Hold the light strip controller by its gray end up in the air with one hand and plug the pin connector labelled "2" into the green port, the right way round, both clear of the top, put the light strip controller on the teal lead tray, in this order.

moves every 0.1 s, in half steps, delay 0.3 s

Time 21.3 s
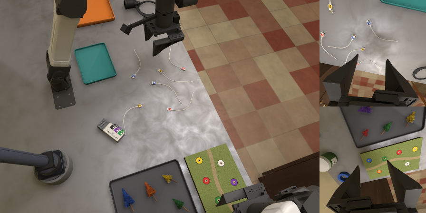C564 R550661245498600501467499594075 L502663384499600498467502594075

hold
R507504503499494498500 L499500494502502499500
R515510509495486496496 L498500482505504497500
R519514519494474494500 L496500458507512493500
R522516531490458492492 L493496427510522489496
R522518547487442489500 L487488395512532481500
R522518559485428488497 L484482374512540474500
R523516564483418484500 L475484363512544469500
R524514565483414484496 L465492362510546466496
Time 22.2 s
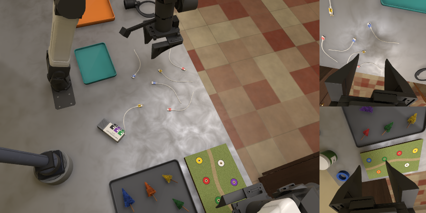C564 R550661246499600499461501592067 L501665380498600499471501596071

R524512565481412484500 L454502367507548465500
R522510566481412484496 L444508375504548465500
R519510570479410485500 L436514384503548463500
R520508575478410483496 L430518390500550462495
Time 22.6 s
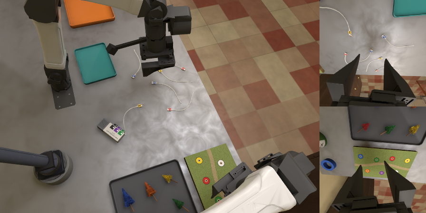C564 R550663255505600494433508574060 L496663360508600501495499600067

R516508579476410484500 L424526399496550463500
R514508585474410485496 L417532406493552462500
R510506590473410483500 L415538414489550462500
R508502594473412483496 L419540425488546465500
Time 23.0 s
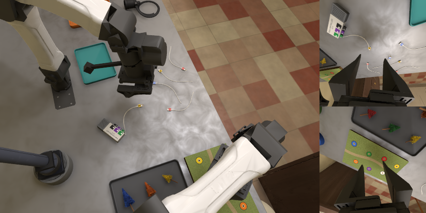C564 R550663265514599490411517542052 L485665341521598498522498598062

R504496598474412481500 L436536441487538471500
R500490603474412481496 L455530457487526475497
R493488607473412479500 L478520471490516480497
R486486612473412479497 L494510483493506485500
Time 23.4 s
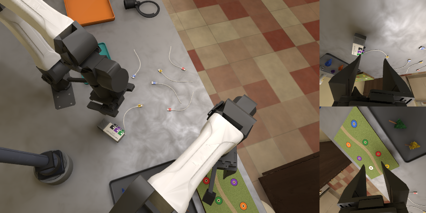C564 R549664277524596488403524503044 L470670328532594486549496587062

R481486608473416479500
R481486599476422480500
R484488585479434480500
R491492566482448483500
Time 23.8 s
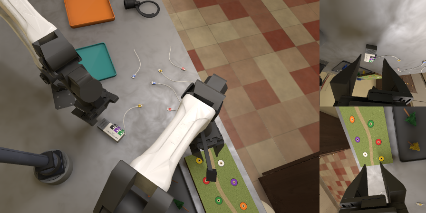C564 R545662291535593490412529464037 L463674323537590477560496580059

R499498548485464488500
hold
R508506516491488494500
hold
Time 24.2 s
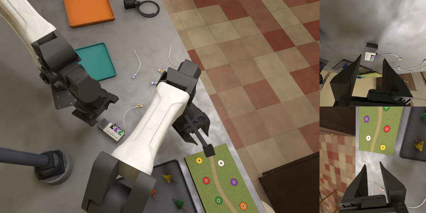C564 R540660303544590495430530435037 L464674322538589476560496580059

hold
hold
L501506502
L502510499500498500500
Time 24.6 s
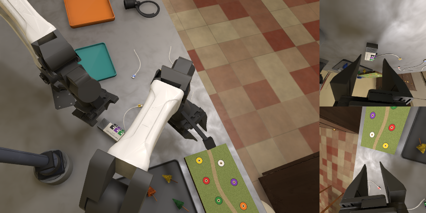C564 R540660305546589495436529429037 L464674322538589476560496580059

L500518496498498501500
L502530492498498504500
L502544487497498507500
L503554486495498508500
L505558485
L505552485
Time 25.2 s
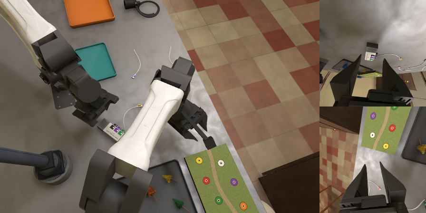C564 R540660305547588495437529428037 L464674321539589476560496580059

L505546485
L502536485
L501528486493500500500
L497522488
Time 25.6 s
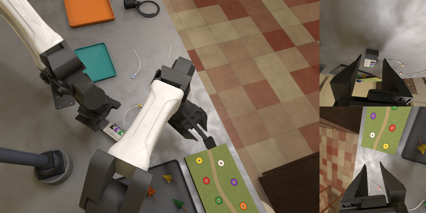C564 R540660305547588495437529428037 L464682321536590477560497580059

L495516489494502501500
L494514490
L493512493
hold
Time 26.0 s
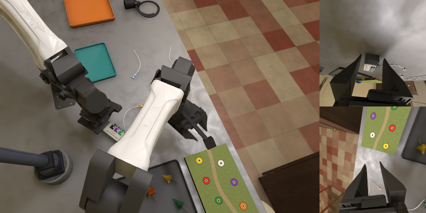C564 R540660305547588495437529428037 L464685320536590475560498580059

hold
hold
L492512498500500504475
hold
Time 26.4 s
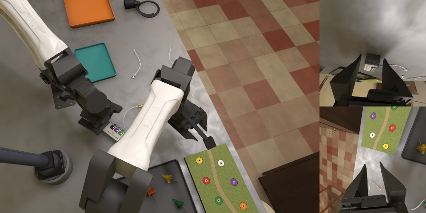C564 R540660305547588495437529428037 L465686319537589474560499580059

hold
hold
hold
hold
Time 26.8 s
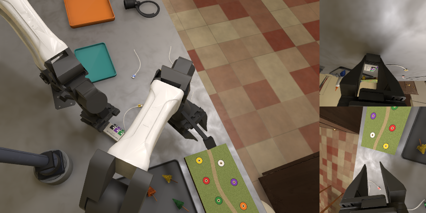C564 R540660305547588495437529428037 L465686319537589474560499580036

R506502506 L493494497498502501490
R504500502501498497500 L498476497498502501490
R503500501 L503454498500502500490
R503502501499500498500 L512428500501504502500
R502504499 L533402501501502502500
L554388507502502503500
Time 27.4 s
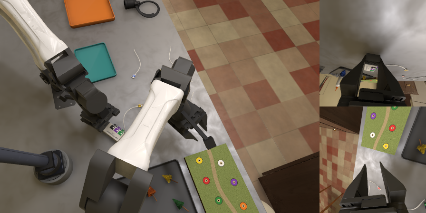C564 R540660305547588495437529428037 L465686319537589474560499580035

L569390528505502504500
L573406554508504509500
L566426581
R502502499 L555440605
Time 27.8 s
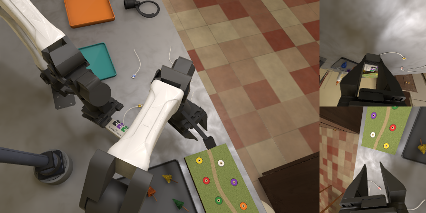C564 R540660305547588496437530428037 L470673319538589474559498581035

R501496497500498496500 L544448621505512511500
R499488498500496493500 L537450630501516509500
R495486499499492494500 L536448632
R486486499498484492500 L539446633496518505500
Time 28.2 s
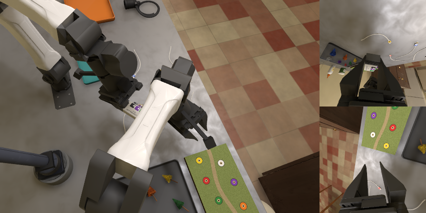C564 R540660305547588496437530428037 L483661330538590478555497584035

R471484506494472490500 L538450620495520503500
R453484512491458489500 L536456605
R436486518487446487500 L526466578494520501500
R425490527483434484500 L515474552
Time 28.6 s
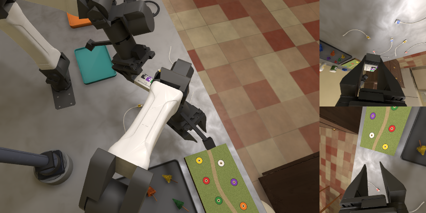C564 R540661304547588494438528426037 L490654351537591480553497585035

R421500539481430484500 L507482526
R419510552478428483500
R419520571477432486500
R417528583477434486500
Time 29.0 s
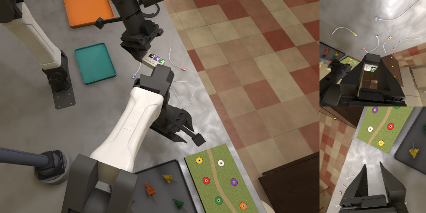C564 R530663305550587498457522412037 L495650365536591479556497583035

R414530593476438487500 L504492495495506499500
R411542596473442486500
R409552605471444487500 L507492496
R410546614477446489500
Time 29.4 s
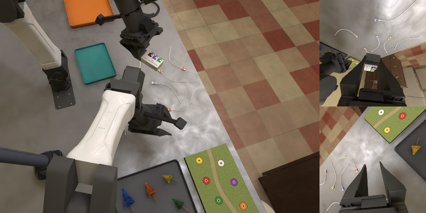C564 R517665314553585506488515402037 L494649366534591477559499581035

R415536611479450489500
R422530599482454490500
R439526577484462489500
R459522551485472491500
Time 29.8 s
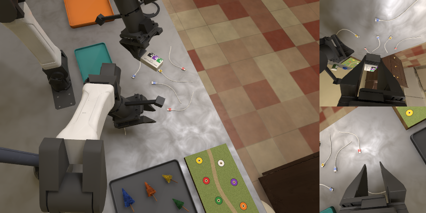C564 R503673327554584510513503401037 L494649365534591476560499580035

R478516530
R491510515489488493500
hold
hold
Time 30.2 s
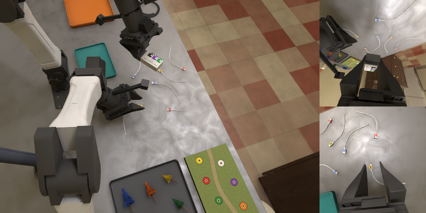C564 R494676339554583516530499405037 L494649365534591476560499580035

hold
R500502507498496497500
R500502507502496499500
R498524508500492500500
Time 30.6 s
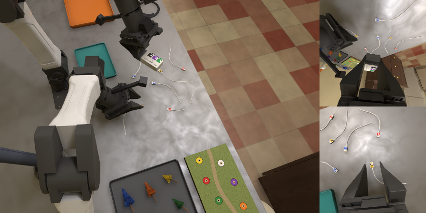C564 R493676339554583515533496406037 L494649365534591476560499580035

R496546509499490503500
R495560508499488503500
R493566504497488502500
R494562506499490503500
R494556509
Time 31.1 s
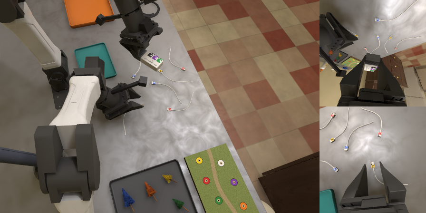C564 R493677340554583517534497406037 L494649365534591476560499580035

R495552508
R496548505
R496546500497496502500
R496542498
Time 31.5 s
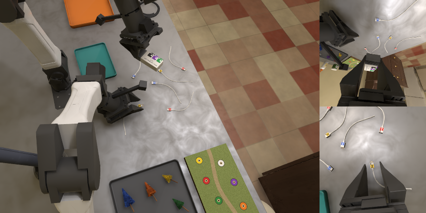C564 R493682340553583519537497407037 L494649365534591476560499580035

hold
hold
hold
hold
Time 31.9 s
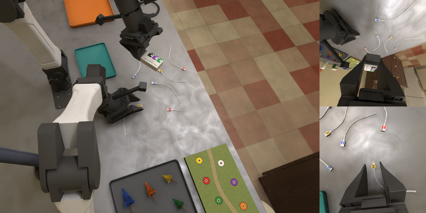C564 R493684341553582520538499407037 L494649365534591476560499580035

hold
R497534495494496501463
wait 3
R498534492
hold
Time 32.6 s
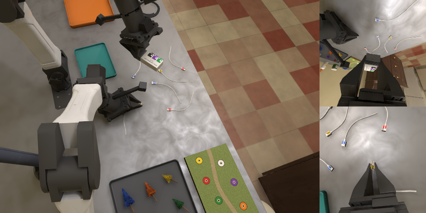C564 R493684342553582521538499408010 L494649365534591476560499580035

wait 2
R497516495495498503500 L507496493497506499500
R495496496497500502500 L509498488496510500500
R494470490500502504500 L512500481496518500500
R492444479507504507500 L512500474495526499500
R490416457518510515500 L514500466495534496500
R487388433532518522500 L515498460494542494500
R486378412542532531500 L516500457494544494500
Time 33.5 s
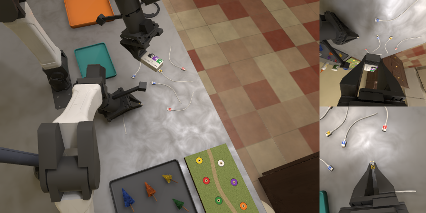C564 R493684342553582521538499408010 L494650365533591475562500579035

R488390404551546537500 L519502458494546494500
R494418410550566544500 L520502460494548494500
R502454415545582550500 L518500461494548494500
R508482420538596554500 L519500462494548494500
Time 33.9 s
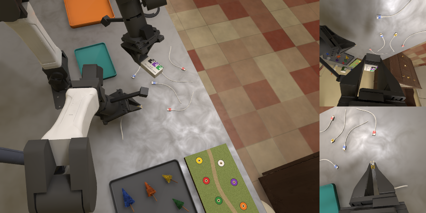C564 R492671333549583526531512406010 L495651361529591469573500569035

R514496419534606556500 L519500462494548494500
R517492421533612555500 L519502462492548495500
R513476429538616554500 L518502461492548495500
R507466435539618551500 L516502462492548495500
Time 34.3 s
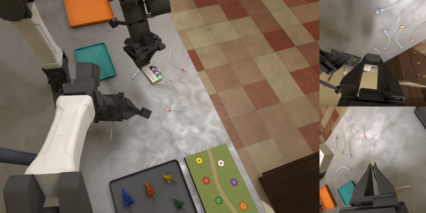C564 R492664323542586530497534406010 L497652357524590464584500554035

R500464434539618551500 L515502460492548495500
R498468431535618549500 L514502458492548495500
R495474426532618548500 L514504458491546494500
R495480423529620548500 L513504459492546495500
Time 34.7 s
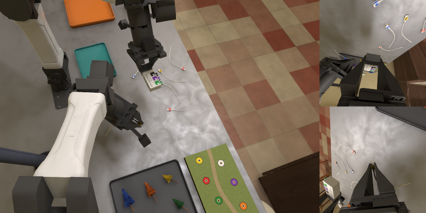C564 R496664314536591522447539425010 L499654353517590459593500537035

R494482424528620546500 L514504461492546495500
R494480429527620544500 L518502461493548493500
R490480431525620545500 L522502459496548490500
R489482432523620545500 L522502451497548488500
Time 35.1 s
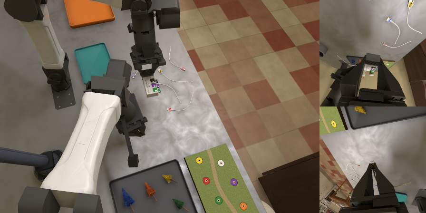C564 R498663305528594518412532466010 L500655349510589455598499519035

R486486431521620546500 L522502440501548486500
R485486434520620544500 L519500427501546486500
R485484437520620544500 L517500417501546486500
R484482439520620544500 L517498412501544483500
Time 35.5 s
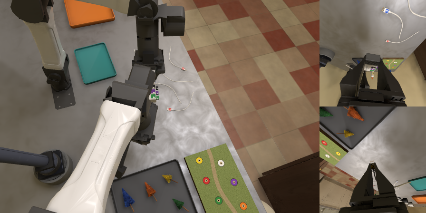C564 R499660297520596517403516519010 L502656345503589454600496499035

R487482445518620545500 L518498411501544483500
R487482447518620545500 L520498410502542480500
R488484449517620546500 L523498411502542480500
R486484450515620547500 L523498411502542480500
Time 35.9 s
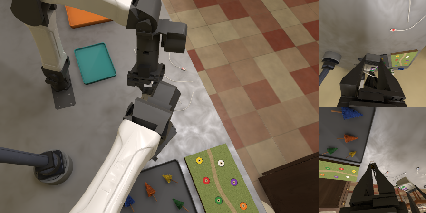C564 R500659288512598518425497566010 L502657333497589454597492479035

R485482453515618547500 L521498412502542480500
R486480454513618548500 L519496413503542482500
R487478456513616548500 L515498413504542484500
R490476457510614550500 L512500416505542485500
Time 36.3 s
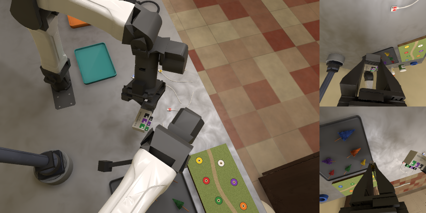C564 R501658280505598521470481594010 L502657321493589455591487460035

R491474459508608551500 L506502419506542487500
R490474469505594551500 L505504424506538487500
R490478483505574546500 L503502432507536489500
R482488502502552538500 L505502447505528490500
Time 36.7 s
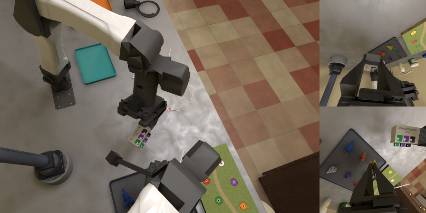C564 R502655273499597526524475594010 L502656308490590457581482444035

R476500515499532529500 L507500461505522492500
R471512518
R474520516494510513500
R476522510
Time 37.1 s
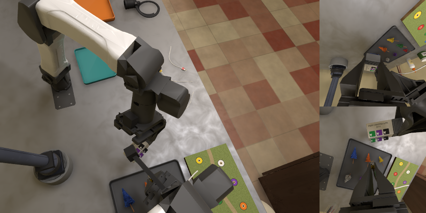C564 R503653271492595529557480579010 L502656298488591459570479432035

R485516509495504508500
R494512506 L505502497503504498500
hold
hold
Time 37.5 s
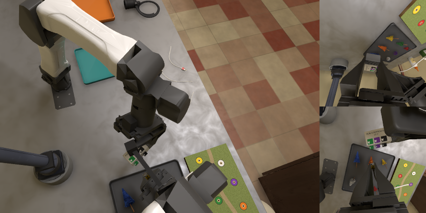C564 R500654272488595528562485577010 L502656297488591460567478429035

R496512505 L505500497501502497500
R495514508 L504498495
R491516515 L502498496499502498500
R485518521
R481520526498502504500
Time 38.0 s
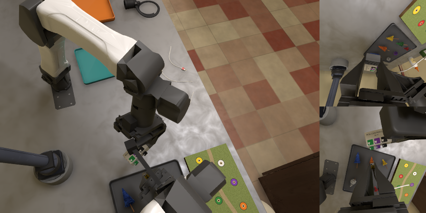C564 R499654273488595528563485576010 L502656297488591461567478429035

R482520528
R485518526
R491518520
hold
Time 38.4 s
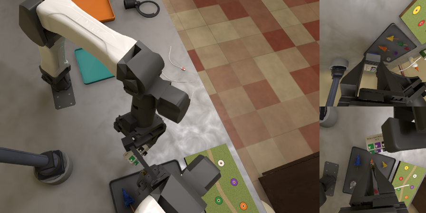C564 R497654275488595528562485577010 L502656297488591460567478429035

hold
hold
R499514503495502503500
hold
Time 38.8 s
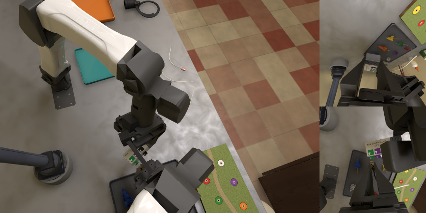C564 R496655278487595529563485577010 L502656297488591460567478429035

hold
hold
hold
R497504502498502501500 L504496495498504497500
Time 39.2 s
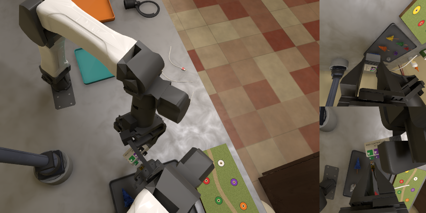C564 R496655278487595528563486576010 L502656297488591460567478429035

R495500503 L504494495
R494498501 L504494495497506495500
R492498502 L506494494
R490498504 L513490490495506491500
R487496506500500504500 L520484483491504489500
R484494508503498505500 L529480475486504485500
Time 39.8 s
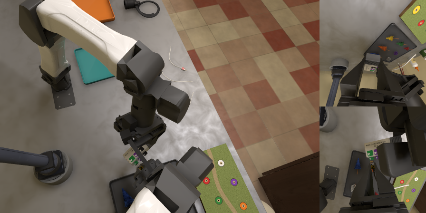C564 R496655278487595528564486576010 L502656297488591460567478429035

R479494508504498507500 L537474465483502480500
R476492510506496510500 L548468459478502476500
R474492511 L553462453476502472500
R474490511507496512500 L554462455
hold
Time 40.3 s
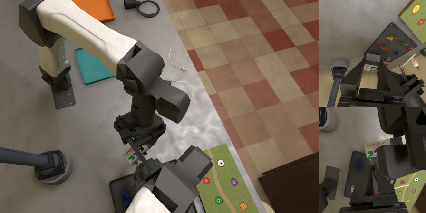C564 R495655279486595528564487576010 L503656296488591460566477428035

hold
R463488520509494515500 L564450444470500469500
R452486529513492518500 L579436433462498465500
R439484535515488521500 L591424423456496459500
R426482536517486527500 L604412413452496452500
R418480534517484532500 L618400405445496445500
R500500500500500500500 L500500500500500500500
hold
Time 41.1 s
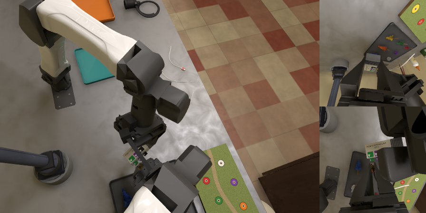C564 R495655279486595528564487576010 L503656297488591460566477429035

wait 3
R498498504 L512494493495498496500
R486492511507496507500 L540478466482496483500
R473486521513494513500 L572458437470496469500
R463480527517492520500 L589446422463494462500
R453476534522490524500 L600436411457494456500
R446472538524488528500 L607432406455494453500
R439468542526488531500 L610428404454494451500
R436466544528486534500 L615424404453496449500
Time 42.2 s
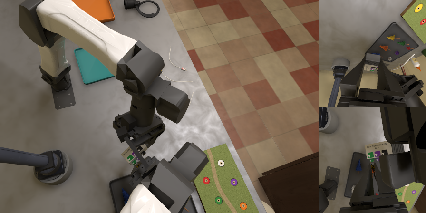C564 R494655280486595528563487577010 L502656297487591460566479428035

R432464546529486536500 L616422403452496448500
R429462546
R428462547532486537500 L618420402450496446500
hold
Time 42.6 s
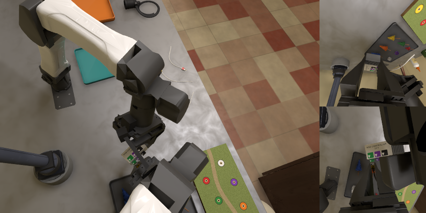C564 R493655280486595528563487577010 L502656296487591460568478429035

R431462545529486536500 L615422404452496448500
R445470536524488528500 L600436418458498455500
R462478526517492520500 L582452435466498464500
R479488515509496511500 L556472457478498476500
R497496502502500503500 L528492481491498489500
R507500496498502497500 L500506507503500501500
R514504489496504493500 L477516528512502512500
R517504490495504491500 L471516534513502513500
R515504491 L474516530
R505502497498502497500 L492508514505502504500
R497498502503500501500 L514498496497500495500
R493496504 L526494489492500491500
L528494488
R493496504
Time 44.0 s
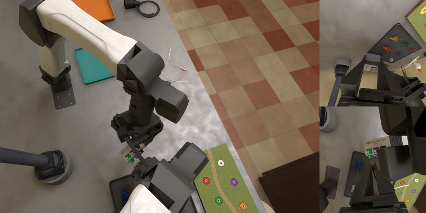C564 R495656279488596526563487576010 L500657299483591463568483429035

R494496506504500502500
L515496493
L511496495
R491494505501500506500 L502498499495500499500
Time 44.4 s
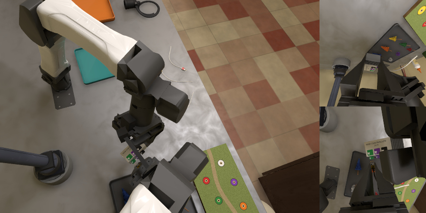C564 R494656279488596526563487577010 L501657298485591462568481429035

R485494507499502510500 L490498504493500504500
R476492510497500514500 L477502512492498510500
R464492515494500520500 L462506519489498516500
R451490520492498526500 L448504522485496518500
R446488526492498529500 L437496524482496520500
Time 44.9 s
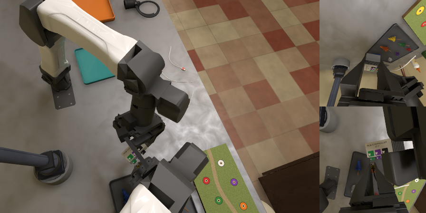C564 R494656279487595527563487576010 L501657298486591461568481429035

R438488529489498532500 L431490521478496521500
R433488532488498533500 L428488516476496522500
R431488533489500535500 L427490514475496525500
R432490535488500533500 L426496513475496525500
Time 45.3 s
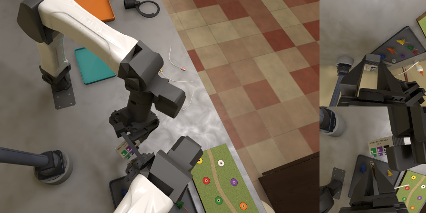C564 R488656281478595523562496578010 L495661303478589459571486431035

R439492538491502531500 L428496513477498524500
R447492540493502527500 L435494512479498522500
R458492539 L448490506480498517500
R470492535500504516500 L459488502482500513500
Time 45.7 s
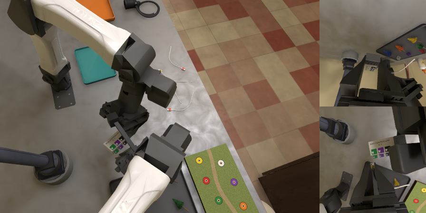C564 R480656285465592516560508580010 L486662306470583453575489434035

R480490529
L479486496489500505500
R495492519
hold
